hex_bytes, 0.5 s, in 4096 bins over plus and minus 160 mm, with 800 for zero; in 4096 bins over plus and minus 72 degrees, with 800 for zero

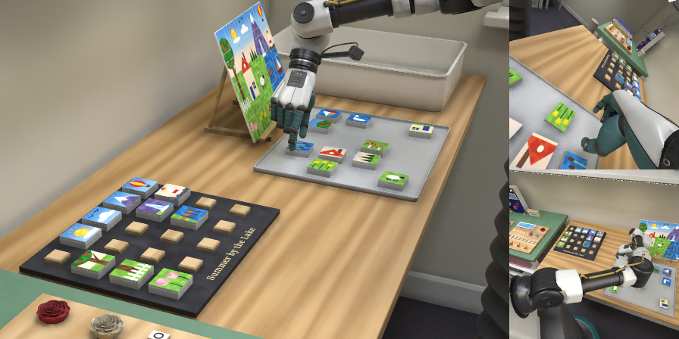R 107 617 1502, 0 100 0, -35 0 -94, 35, tips 15 13 124, 15 82 125, 6 44 74, -10 40 66, -21 39 60. Base. Camera 686, 1 42 91, 100 -3 0

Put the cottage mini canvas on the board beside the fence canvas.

7F38217FE805801800A318008008008008008008008008008008008008008008007B07A6782
